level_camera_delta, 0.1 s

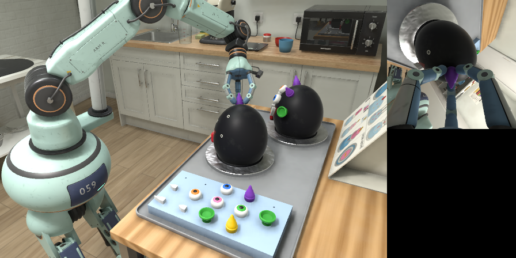R 138 378 898, -3 74 -68, -4 -68 -73, 23, tips 0 -19 146, 16 8 146, -18 10 146. Base. Camera 561, -2 47 88, 100 4 0

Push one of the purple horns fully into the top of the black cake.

R500499501500500500506t500496499i504502499m496502499 B500500500
